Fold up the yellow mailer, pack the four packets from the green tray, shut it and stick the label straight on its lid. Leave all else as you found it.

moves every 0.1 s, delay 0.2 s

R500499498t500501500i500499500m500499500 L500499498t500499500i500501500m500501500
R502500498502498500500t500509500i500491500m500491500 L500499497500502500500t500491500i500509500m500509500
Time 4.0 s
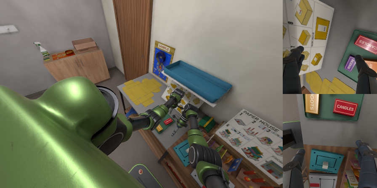C547 R582703336500600500571500571126t500425646i512574647m488574647e571624268 L587698389534588534438548438126t500575645i512426647m488426647e518635320 E545547

R507501498504495500500t500512500i500488500m500488500 L500500494501506500500t500488500i500512500m500512500
R513504498508491500500t500511500i500489500m500489500 L499502490501511499500t500489500i500511500m500511500
R519506498512488501500t500510499i500490499m500490499 L499504485501515499500t500489500i500511500m500511500
R523508497514485501500t500511500i500489500m500489500 L499505483501518499500t500489500i500511500m500511500
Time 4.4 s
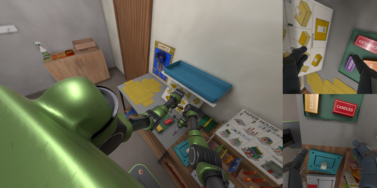C547 R584704336500600504567497575109t500436646i512562647m488562647e572626266 L587698388536588532434548442110t500564646i512437647m488437647e517636318 E545547

R525508496515483500500t500511500i500489500m500489500 L499505482501519499500t500489500i500511500m500511500
R524508495514482500500t500512500i500488500m500488500 L498506482501520499500t500489500i500511500m500511500
R523507493514482499500t500511500i500489500m500489500 L497506481502520499500t500489500i500511500m500511500
R522505491513482499500t500511500i500489500m500489500 L496506480502521500500t500489500i500511500m500511500
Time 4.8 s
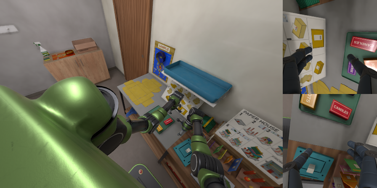C547 R594708336495597523548482586081t500450646i512548647m488548647e574632259 L587701381545587522422550462082t500550646i512451647m488451647e514640315 E545547

R521504489512482498500t500511500i500488500m500488500 L495505480501521500500t500489500i500512500m500512500
R521503486511481498500t500512500i500488500m500488500 L494505480501520500500t500489500i500512500m500512500
R520503484510480497500t500512500i500488500m500488500 L492505479501520500500t500488500i500512500m500512500
R519502481510480497500t500508500i500493500m500493500 L491505479501520501500t500488500i500511500m500511500
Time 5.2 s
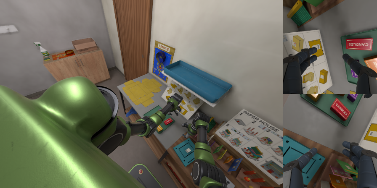C547 R601709332490593536527468591054t500464646i512535647m488535647e576638251 L585703374549586511415551484056t500537646i512464647m488464647e510644311 E545547

R517501480509480497500t500510498i500492499m500492499 L490505478501521501500t500490498i500507499m500507499
R517501477508480496500t500504500i500496500m500496500 L489504478501521501500t500496500i500504500m500504500
R516501475507479496500t500510497i500492498m500492498 L488504478501521502500t500491498i500507499m500507499
R515501471506479495500t500518494i500485496m500485496 L487504479501521502500t500484495i500513497m500513497
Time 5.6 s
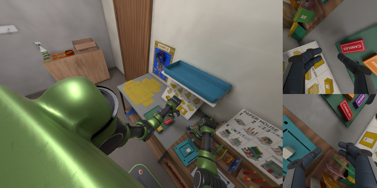C547 R608710325483589543502457590037t500473645i512527647m488527647e576644243 L581705366550587499413550508037t500527645i512473647m488473647e506648306 E545547

R514500469504479495500t500505499i500496499m500496499 L485504479501521502500t500501500i500501500m500501500
R514499467503479495500t500494502i500504501m500504501 L483505479500521502500i500497501m500497501
R513498466503479495500 L483504479500521503500
R512498463502478494500 L482503479501521503500
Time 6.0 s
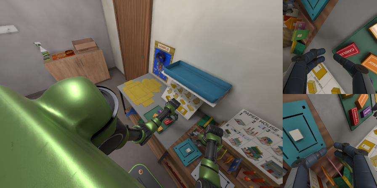C547 R613710316477588543479453586023t500481643i512521645m488521645e575648235 L577707360546588489417547528028t500523644i512478646m488478646e502651302 E545547

R511499461500478494500i500502501m500502501 L481503480501520503500
R511498459499478494500 L479503480501520504500
R510497458498479494500 L478503480500521504500
R509497462498481494500 L481502482500519504500
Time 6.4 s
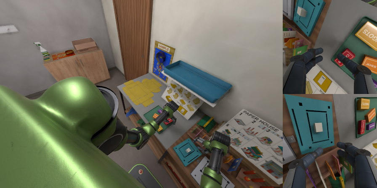C547 R617710303472589537453454575036t500473645i512526647m488526647e572653226 L570708352538590478425544549035t500527645i512475647m488475647e498653298 E545547

R506498469498485496500 L484502486500515503500
R504499479499490497500 L490500491501509502500
L495500496500505501500
hold
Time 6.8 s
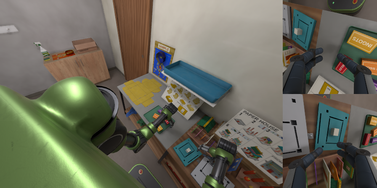C547 R621709291471591529436459565036t500473645i512526647m488526647e570655220 L564709347529591472434541563035t500527645i512475647m488475647e494655294 E545547

L499500500
hold
R499499499 L499499499
hold
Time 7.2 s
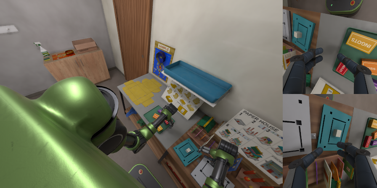C547 R621709290471591529435459564036t500473645i512526647m488526647e569655219 L564709346528591471435541564035t500527645i512475647m488475647e494655294 E545547

hold
L499498498
hold
hold
hold
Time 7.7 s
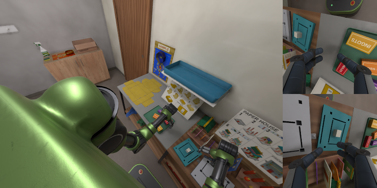C547 R621709290471591529435459564036t500473645i512526647m488526647e569655219 L564709346529591471435541564035t500527645i512475647m488475647e494655294 E545547

hold
B500503500
B501507499
B501513498
B501518498
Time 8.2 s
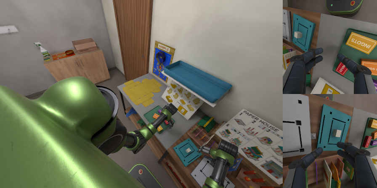C547 R620709290471591529435459564036t500473645i512526647m488526647e569655220 L563709347528591471435540564035t500527645i512475647m488475647e494655295 E545547

B502523498
B502527497
B502532496
B503536495
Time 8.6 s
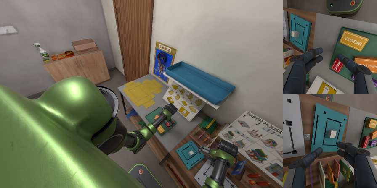C547 R621709290471591529435459564036t500473645i512526647m488526647e570655218 L564709346528591471435541564035t500527645i512475647m488475647e495655293 E545547

B504540495
B504544495
B504548494
B504552494
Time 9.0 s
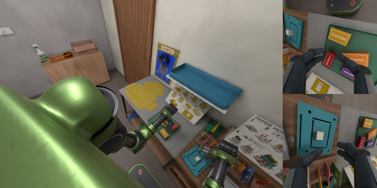C547 R620709290471591529435459564036t500473645i512526647m488526647e569655220 L563709347528591471435540564035t500527645i512475647m488475647e494655295 E545547

B504555493
B504558493
B505561493
B505564493
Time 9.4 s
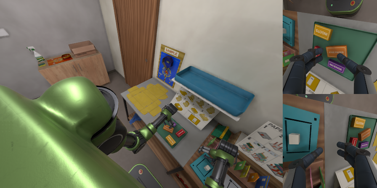C547 R621709290471591529435459564036t500473645i512526647m488526647e569655219 L564709346528591471435541564035t500527645i512475647m488475647e494655294 E545547

B505566492
B505567491
B506569491
B506570492
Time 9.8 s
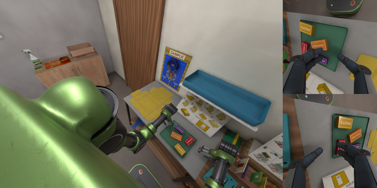C547 R621709290471591529435459564036t500473645i512526647m488526647e569655219 L564709346528591471435541564035t500527645i512475647m488475647e494655294 E545547

B506571492
B506572491
B506572491
B506572491
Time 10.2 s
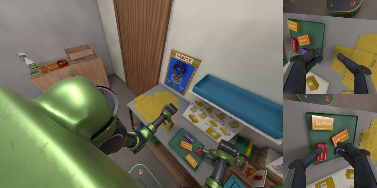C547 R621709290471591529435459564036t500473645i512526647m488526647e569655219 L564709346528591471435541564035t500527645i512475647m488475647e494655294 E545547

B506571492
B506571492
B506569492
B505568491
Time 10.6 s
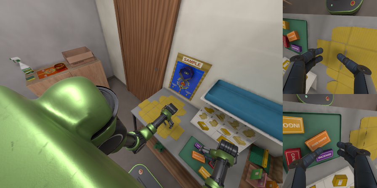C547 R621709290471591529435459564036t500473645i512526647m488526647e570655219 L564709346529591471435541564035t500527645i512475647m488475647e494655294 E545547

B505566492
B505563492
B505560493
B505558493
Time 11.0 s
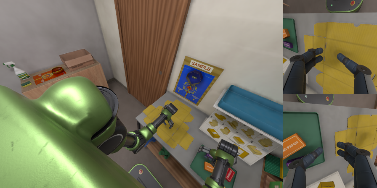C547 R621709290471591529435459564036t500473645i512526647m488526647e570655219 L564709346529591471435541564035t500527645i512475647m488475647e495655294 E545547

B504556493
B504552494
B504548495
B504544495
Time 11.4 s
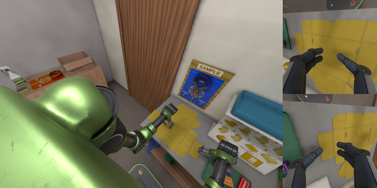C547 R621709290471591529435459564036t500473645i512526647m488526647e570655219 L564709346529591471435541564035t500527645i512475647m488475647e494655294 E545547

B503540495
B503536495
B503532496
B502527497
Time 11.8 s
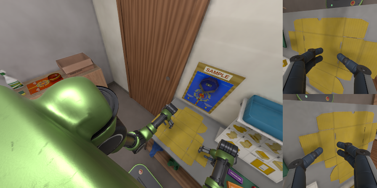C547 R621709290471591529435459564036t500473645i512526647m488526647e570655219 L564709346529591471435541564035t500527645i512475647m488475647e495655293 E545547

B501522497
B501517498
B501513499
B501508499
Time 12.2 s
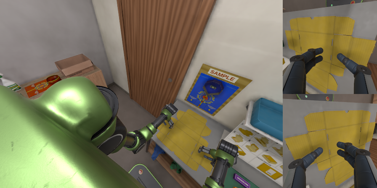C547 R621709290471591529435459564036t500473645i512526647m488526647e570655218 L564709346529591471435541564035t500527645i512475647m488475647e495655293 E545547

hold
hold
hold
hold
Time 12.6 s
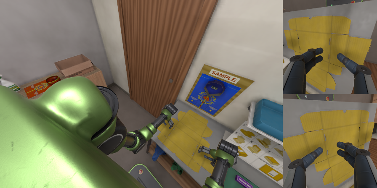C547 R621709290471591529435459564036t500473645i512526647m488526647e570655219 L564709346529591471435541564035t500527645i512475647m488475647e494655294 E545547

hold
hold
E497501
E481504
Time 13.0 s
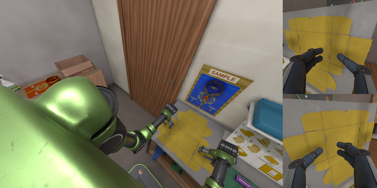C547 R621709290471591529435459564036t500473645i512526647m488526647e570655219 L564709346529591471435541564035t500527645i512475647m488475647e494655294 E545547

E451510
E417517
E388523
E372527
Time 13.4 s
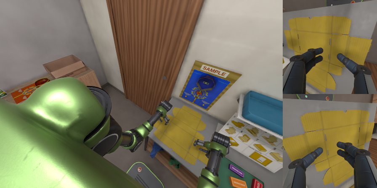C549 R609708309467591524425459553036t500473645i512526647m488526647e570654231 L543708355533591476425541553035t500527645i512475647m488475647e483655292 E536549

E370528
E384525
E412519
E447511
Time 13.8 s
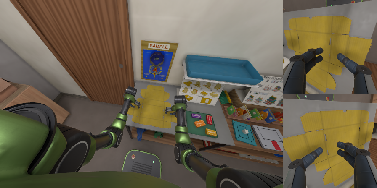C556 R552706353459591503409459507036t500473645i512526647m488526647e559652266 L473705359540591497409541507035t500527645i512475647m488475647e454652274 E505555

hold
hold
hold
hold
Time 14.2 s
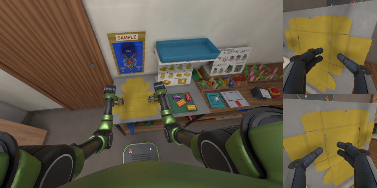C558 R529705361459591496409459490036t500473645i512526647m488526647e552651276 L449705352540591504409541490035t500527645i512475647m488475647e446651265 E494557

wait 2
R498503508504501501500 L501503509504499500500
R496508519508502502500 L501508520508498500500
R494514534514503503500 L501515535514496500500
R492519545518503503500 L502520546518495500500
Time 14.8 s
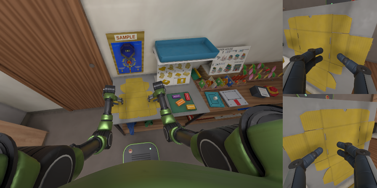C558 R528706364458591500410459489036t500473645i512526647m488526647e552651277 L450706355540591508409541491035t500527645i512475647m488475647e446651266 E494557

R490522551521504504500 L502523552520495500500
R489523554522504504500 L502524555521494500500
R490523553522505505500 L502524555522494500500
R490522554522505505500 L503524554522494501500
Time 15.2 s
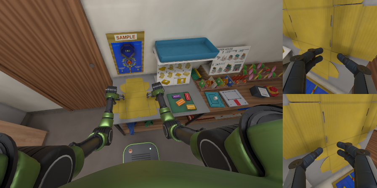C558 R525714382455586522411458483036t500473645i512526647m488526647e551649282 L450714373539587531410543495035t500527645i512475647m488475647e447649271 E494557

R490523553522505504500 L503524553522494501500
R490522550521504504500 L503524549520495501500
R491521538517503503500 L503522536515496500500
R492519524511502502500 L504519520509498500500
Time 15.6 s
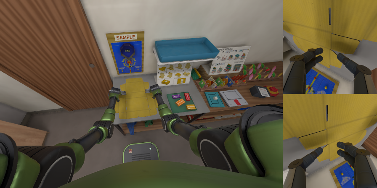C558 R521723402452575546412458477036t500473645i512526647m488526647e548644292 L450723394535576555410543499035t500527645i512475647m488475647e447644282 E494557

R492515509 L507514507
R492510499501500500500 L509508499500500500500
R491504493498500500500 L508503493496500500500
R490501490495499499500 L506501489493501500500
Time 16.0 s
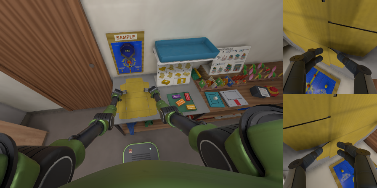C558 R518729408451569553413458474036t500473645i512526647m488526647e546639300 L453729399535572561410543501035t500527645i512475647m488475647e448640288 E494557

R491500486492499499500 L501501486490502499500t500501501
R492500484489498498500t500499501 L497500483488503499500
R493500481487497498500 L495500481487503499500t500502501
R493500480487497498500 L494500480487503499500
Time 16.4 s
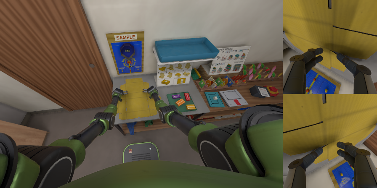C558 R515729405452574547412458477035t500474645i512526647m488526647e544639300 L453729396536577553410543499033t500525645i512475647m488475647e448640289 E494557

R494501479487497498500t500498501 L494500480487503499500
R494501480487497498500 L494501480487503499500t500504501
R494501480487497498500 L493501480486503499500
R494501480487497498500 L493500481487503499500t500505501
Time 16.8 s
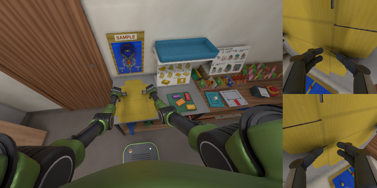C558 R512728398453582532412457481035t500474646i512526647m488526647e544639300 L451729389539584537410544495033t500525645i512475647m488475647e447640289 E494557

R494501481487497498500t500497500 L494500483488502499500
R495500482488498498500 L496499486491502499500t500506501
R500498488 L497496492496501500500
R506495495497500500500t500497501 L497493496499500500500
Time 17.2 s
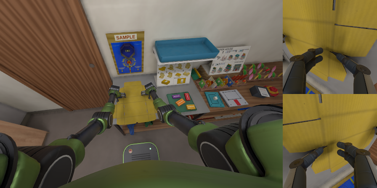C558 R511728392454587520411457484035t500474645i512526647m488526647e542638302 L450728384540588526410544492034t500526645i512475647m488475647e446639290 E494557

R512491500500500501500t500497501 L496488497
R515487501 L497483494499500500500t500499500
R519486496498499502500t500501500 L510484484495502500500t500497500
R525486489493497503500 L527488473490503500500
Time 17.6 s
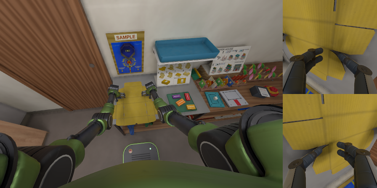C558 R514726391454587518411456485038t500471646i512526647m488526647e544639300 L448725382540588525410543491039t500531646i512475647m488475647e446640287 E494557

R532490481487495505500 L542493465488503500500
R536494477484494507500 L548496462487503501500
R533499477485495507500 L548502461490503501500
R525499482488496506500 L544507462493502500500
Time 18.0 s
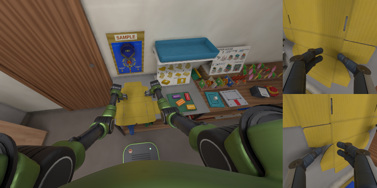C558 R524723386449586504414450486037t500472646i512526647m488526647e550641299 L461722371540591512410542489036t500528646i512475647m488475647e450644282 E494557

R514499489 L534513467
L524516474
L513518482
L505519489
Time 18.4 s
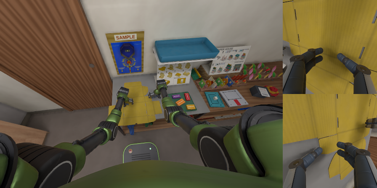C558 R530723381444583493418444489037t500472646i512526647m488526647e553640300 L474726360540591506409540488036t500528646i512475647m488475647e454647275 E494557

L500517495
R500500499 L501518494
L503517495t500506502
L504515495t500510504
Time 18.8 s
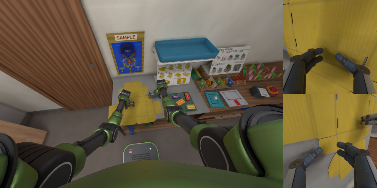C558 R531722382445583493418444489037t500472646i512526647m488526647e554640302 L475730359539592507409540488028t500520643i512475647m488475647e455647276 E494557

Lt500515505
Lt500518506
Lt500521507
R500501500 Lt500523507
R500507501 Lt500525507
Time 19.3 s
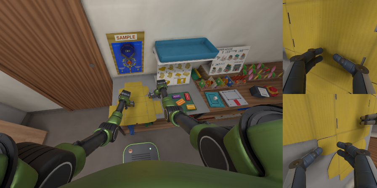C558 R531723382445583493418444489037t500472646i512526647m488526647e553640302 L475730359539592507409540488024t500516641i512475647m488475647e454647276 E494557

R500514501 Lt500527507
R500516501499500500500 Lt500529507
R499513501 Lt500530507
R496508501 Lt500531506
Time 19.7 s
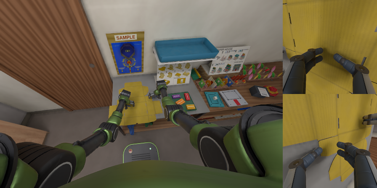C558 R530726382445583493418444489037t500472646i512526647m488526647e553638305 L475730359539592507409540488026t500518643i512475647m488475647e454647276 E494557

R492504500 Lt500531505
R488501499 Lt500532505
R486498498t500499500 Lt500533504
R485492498500500498500t500501500 Lt500533504
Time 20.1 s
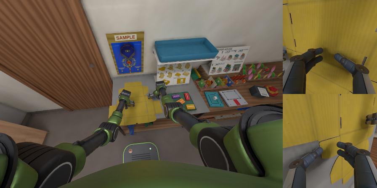C558 R529728383445583493417445489037t500472646i512526647m488526647e552636307 L475729359539592507409539488028t500520644i512475647m488475647e454647277 E494557

R486486498500500496500 Lt500533504
R487483498501500494500t500508499 Lt500533504
R488482498501500493500t500512498 Lt500534503
R485483498501500492500t500515498
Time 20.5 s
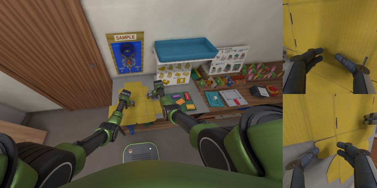C558 R526724382450586494414450489046t500463647i512526647m488526647e549639303 L475729359539592506409539488030t500522644i512475647m488475647e454647276 E494557

R483484498501500492500t500516498 Lt500535503
R481486498501500492500t500517497 Lt500535503
R480489498500500492500t500518497
R479492498500500493500t500517497 Lt500535503
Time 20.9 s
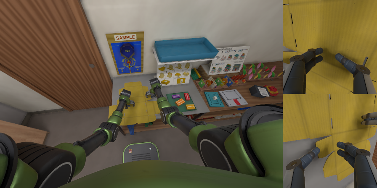C558 R522717382461592496409461488042t500467646i512526647m488526647e545641300 L475729359539592507409539488031t500523644i512475647m488475647e454647277 E494557

R482495498500500494500t500515497 Lt500535502
R498499500500500499500t500512498 Lt500536502
R517505502499500503500
R532519504499500507500t500501501 Lt500537502
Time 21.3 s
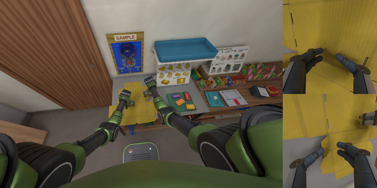C558 R519713382470595497406469488027t500482643i512526647m488526647e542640300 L475729360539592507409540488031t500523644i512475647m488475647e454647277 E494557

R536531505499500508500t500495502
R526534503499500508500t500490502
R511528502499500507500t500490502
R494517500499500508500
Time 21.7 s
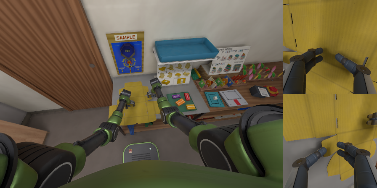C558 R530723382460591495409460488031t500478645i512526647m488526647e548640302 L475729359539592507409540488031t500523643i512475647m488475647e454647277 E494557

R483507499499500510500
R477494499500500506500
R475485498500500501500
R471478497
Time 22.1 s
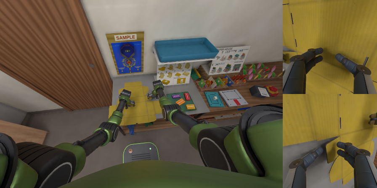C558 R525725382452587494413451489036t500473646i512526647m488526647e549638304 L475729359539592507409540488031t500523643i512475647m488475647e454647277 E494557

R467475496500500498500
R460479496
R456487495
R454499495
